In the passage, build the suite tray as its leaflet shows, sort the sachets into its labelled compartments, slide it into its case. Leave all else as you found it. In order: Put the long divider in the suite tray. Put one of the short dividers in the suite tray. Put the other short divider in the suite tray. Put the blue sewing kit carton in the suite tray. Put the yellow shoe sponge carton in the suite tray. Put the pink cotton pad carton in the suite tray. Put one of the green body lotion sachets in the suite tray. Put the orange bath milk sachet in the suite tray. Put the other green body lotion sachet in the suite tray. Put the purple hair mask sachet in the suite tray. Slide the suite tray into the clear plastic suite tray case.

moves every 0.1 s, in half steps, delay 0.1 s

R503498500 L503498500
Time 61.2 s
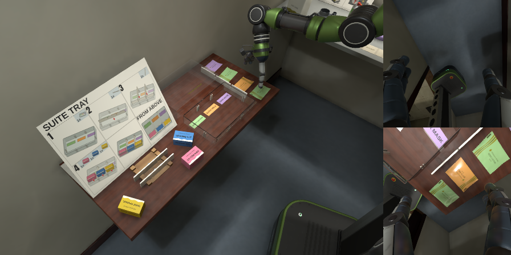C551 R572695481498600501476498597126t500425646i512574647m488574647e635617445 L522695254500600500461500592126t500575645i512426647m488426647e602628281

B503501498
B509502492
B519504484
B529507477
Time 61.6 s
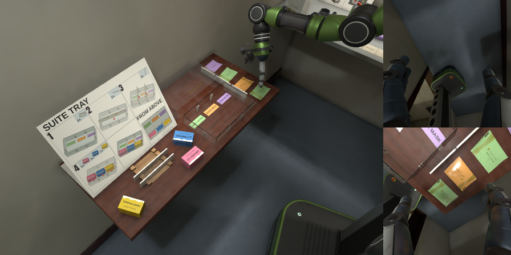C551 R573695483498600501479498598126t500425646i512574647m488574647e633617447 L517695258500600500463500593126t500575645i512426647m488426647e597628284

B537509470
B544510464
B549510460
R503500500 B552511457
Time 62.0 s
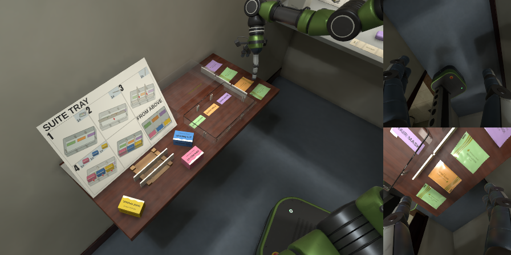C551 R568695497498600501488498599126t500425646i512574647m488574647e625617455 L489696278500600500472500596126t500575645i512426647m488426647e573628296

B553511456
B553511456
B550511459
B545510462
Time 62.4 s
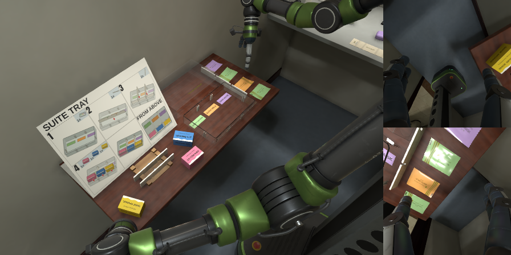C551 R566695515499600501501499600126t500425646i512574647m488574647e618617465 L460696308500600500484500599126t500575645i512426647m488426647e545628314

B539509467
B532507473
B523505481
B514503489
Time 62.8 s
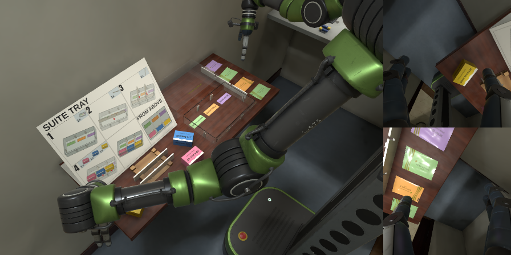C551 R565696527499600502509499600126t500425646i512574647m488574647e614618472 L443696328500600500493500600126t500575645i512426647m488426647e529628328

hold
hold
hold
hold
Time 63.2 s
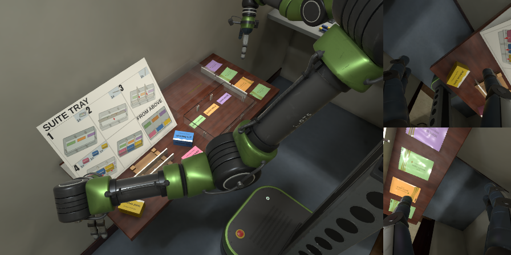C551 R566695527499600502510498600126t500425646i512574647m488574647e613618473 L443695330500600500493500600126t500575645i512426647m488426647e528628329

hold
hold
hold
hold
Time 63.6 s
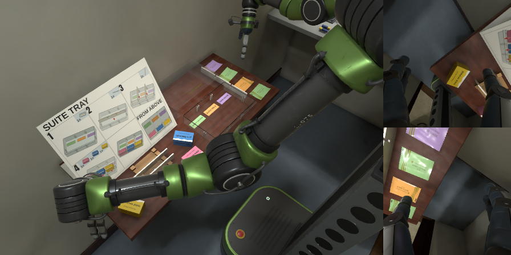C551 R565695528499600502510499600126t500425646i512574647m488574647e613617473 L442696330500600500493500600126t500575645i512426647m488426647e528628329

hold
R493498478500506500500t500502500i500498500m500498500
R478500455503512500500t500511500i500489500m500489500
R456500423504526498500t500512500i500488500m500488500
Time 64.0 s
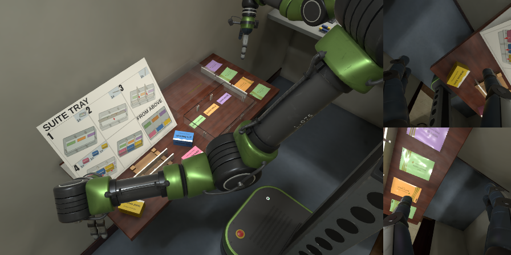C551 R564695525499600502512498599125t500428646i512570647m488570647e613619471 L443695330500600500493500600126t500575645i512426647m488426647e528628329

R442498398505540496500t500511500i500489500m500489500
R429496375507554497500t500510499i500490499m500490499
R424496361508562496500t500511500i500489500m500489500
R425506362508566496500t500511500i500489500m500489500
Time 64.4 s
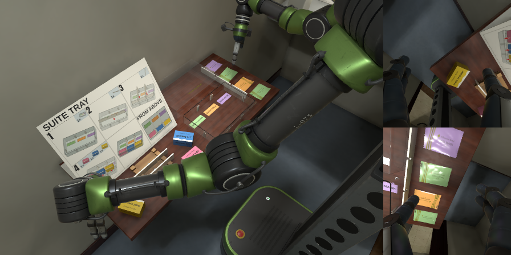C551 R554695508502600506536494593096t500443646i512556647m488556647e615628456 L442696330500600500493500600126t500575645i512426647m488426647e528628329

R432516377507564497500t500512500i500488500m500488500
R451530410506550499500t500511500i500489500m500489500
R468538441503536500500t500511500i500489500m500489500
R485530470t500511500i500488500m500488500
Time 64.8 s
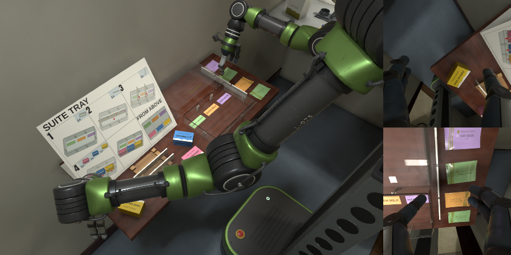C551 R544699492507599508561489578070t500456646i512543647m488543647e617632446 L442696330500600500493500600126t500575645i512426647m488426647e528628330

Rt500512500i500488500m500488500
R501506496t500512500i500488500m500488500
Rt500512500i500488500m500488500
Rt500513500i500488500m500488500
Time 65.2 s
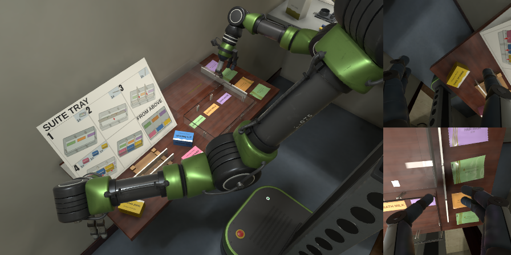C551 R544701490507599508565489576043t500470646i512529647m488529647e617633445 L442696330500600500493500600126t500575645i512426647m488426647e528628330

Rt500513500i500487500m500487500
Rt500504499i500497499m500497499
Rt500513495i500489497m500489497
R504498501t500503499i500498499m500498499
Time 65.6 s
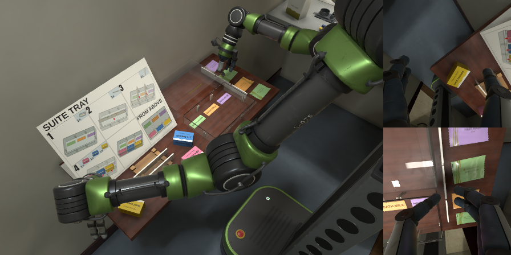C551 R544701490507599508564489576022t500481645i512519646m488519646e617633445 L442696330500600500493500600126t500575645i512426647m488426647e528628329

Rt500513496i500490497m500490497
R504498501t500498502i500500501m500500501
Rt500504499i500496499m500496499
Rt500511495i500490497m500490497
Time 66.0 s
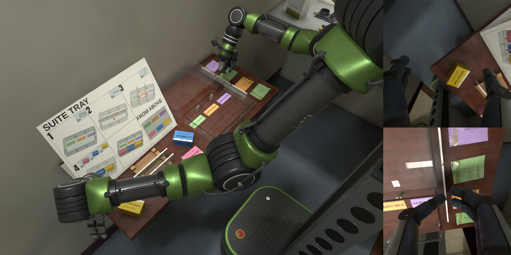C551 R544701490507599508564490576010t500487644i512514645m488514645e618633445 L442696330500600500493500600126t500575645i512426647m488426647e528628329

Rt500500501i500500501m500500501
Rt500493503i500504502m500504502
hold
R504508501500502500500
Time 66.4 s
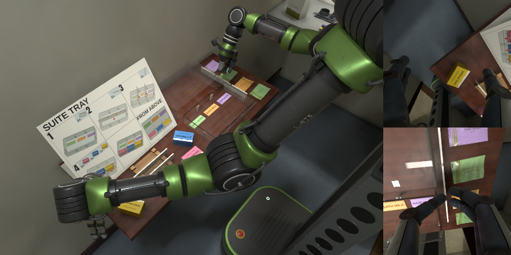C551 R544701490507599508564490576011t500486645i512514646m488514646e618633445 L442696330500600500493500600126t500575645i512426647m488426647e528628329

R506526499500504500500t500498501
R506542499
R504554498
R503556500
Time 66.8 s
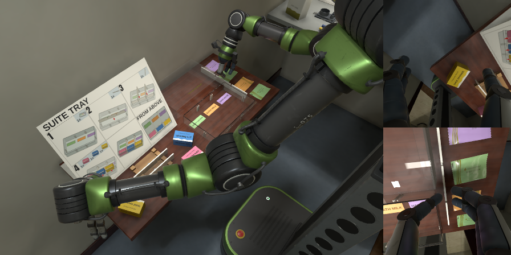C551 R544706490507599508566489575015t500483646i512515646m488515646e617632445 L442696330500600500493500600126t500575645i512426647m488426647e528628329

R503556500
R504544498
R504528498
R503512500
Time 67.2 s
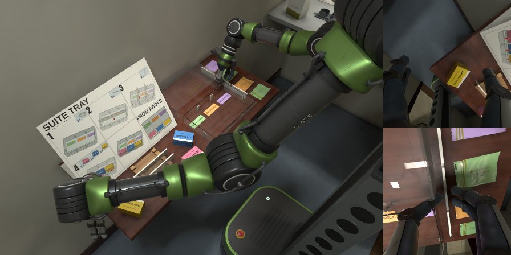C551 R544714490507599508566489575015t500483646i512515646m488515646e616631446 L442696330500600500493500600126t500575645i512426647m488426647e528628330

hold
hold
hold
Rt500505499i500497500m500497500
R503502500i500496500m500496500
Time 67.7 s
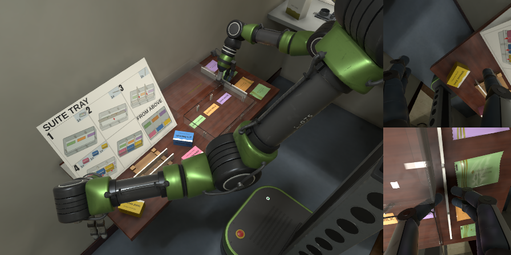C551 R544715490507599508566489575014t500484646i512515646m488515646e615631446 L442696330500600500493500600126t500575645i512426647m488426647e528628329

Rt500505500i500496500m500496500
Rt500504500i500496500m500496500
Rt500504500i500496500m500496500
R502494501t500505500i500496500m500496500
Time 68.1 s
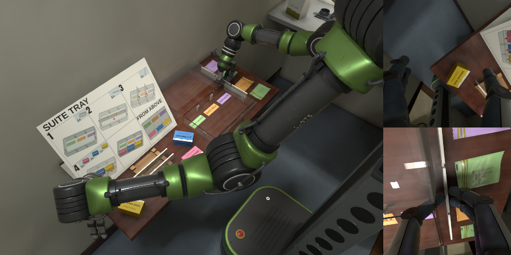C551 R544715490507599508566489575004t500490645i512510646m488510646e615631446 L442696330500600500493500600126t500575645i512426647m488426647e528628330

R503474500t500505500i500495500m500495500
R504450501t500501500i500499500m500499500
R504426501t500510494i500492496m500492496
R503414500502498501500t500521487i500484491m500484491
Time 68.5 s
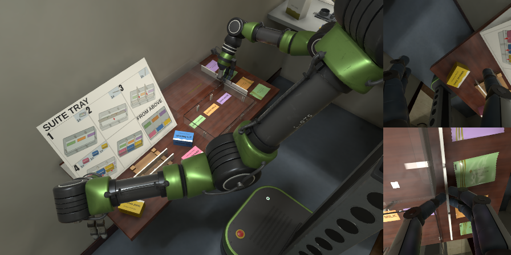C551 R544709490507599508566489575001t500491646i512509647m488509647e617632445 L442696330500600500493500600126t500575645i512426647m488426647e528628329

R499414492507484505500t500527482i500478488m500479488
R494418484513466509500t500525484i500479489
R491428474522444510500
R490436469529428511500m500479489
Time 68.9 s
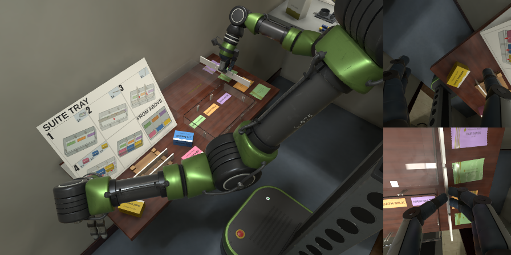C551 R543696489502599514555487583000t500493644i512508646m488508646e620634442 L442696330500600500493500600126t500575645i512426647m488426647e528628329

R490448466535418510500
R490460466537412506500
R490472466537410504500
R487482466534410500500
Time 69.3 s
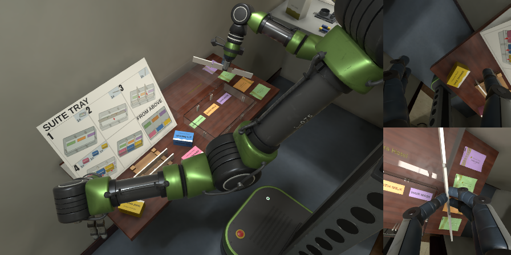C551 R541689484487594531514471595000t500493644i512508646m488508646e623636436 L442696330500600500493500600126t500575645i512426647m488426647e528628329

R487490466533408499500
R485494465531408497500
R482498463528406498500
R480502462527406497500
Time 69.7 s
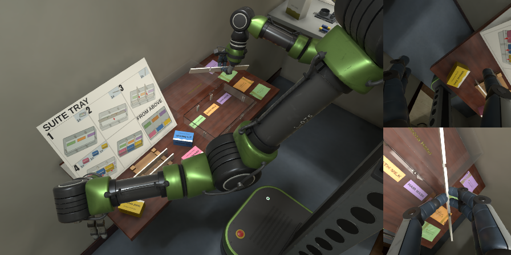C551 R537688479470588536469455584000t500493644i512508646m488508646e625637432 L442696330500600500493500600126t500575645i512426647m488426647e528628330

R477506460522406496500
R474508460522406496500
R473510459518404495500
R471512458517404497500
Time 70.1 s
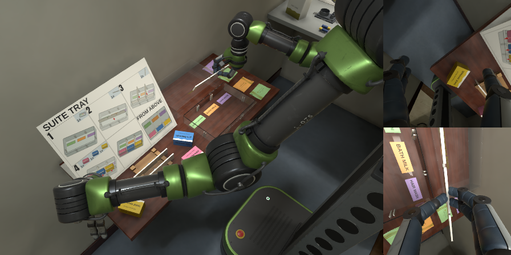C551 R533689472455585528432447551000t500493644i512508646m488508646e625637431 L442696330500600500493500600126t500575645i512426647m488426647e528628330

R471512458514404498500
R471512458513402499500
R471510458510402500500
R472510456509402501500
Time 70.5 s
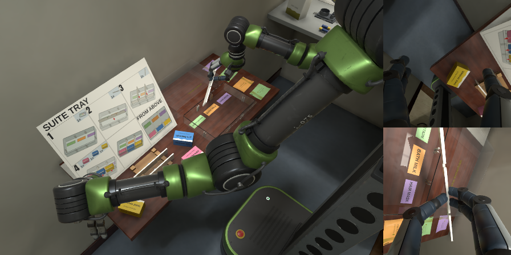C551 R527691465446584507416446507000t500493644i512508646m488508646e623637430 L442696330500600500493500600126t500575645i512426647m488426647e528628330

R473506459508402503500
R475504463508402506500
R476500464509402509500
R480498466509404509500
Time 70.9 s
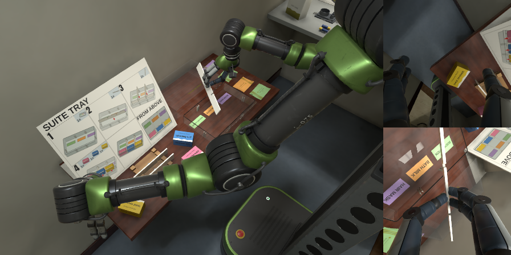C551 R523692458447583482426445461000t500493644i512508646m488508646e620636431 L442696330500600500493500600126t500575645i512426647m488426647e528628330

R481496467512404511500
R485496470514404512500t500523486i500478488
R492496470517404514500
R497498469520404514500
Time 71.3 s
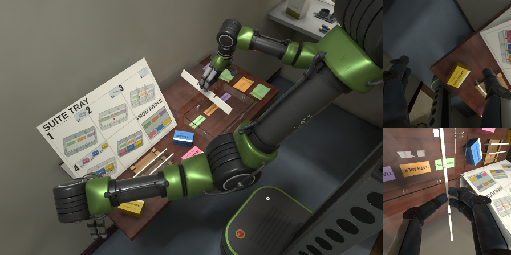C551 R520692453457582462459445427000t500493644i512508646m488508646e618635431 L442696330500600500493500600126t500575645i512426647m488426647e528628330

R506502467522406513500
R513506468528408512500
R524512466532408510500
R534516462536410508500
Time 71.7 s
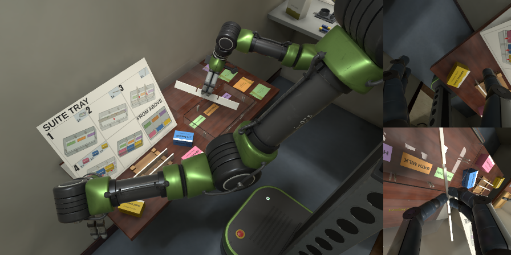C551 R521693448473586456505455411000t500493644i512508646m488508646e620636430 L442696330500600500493500600126t500575645i512426647m488426647e528628330

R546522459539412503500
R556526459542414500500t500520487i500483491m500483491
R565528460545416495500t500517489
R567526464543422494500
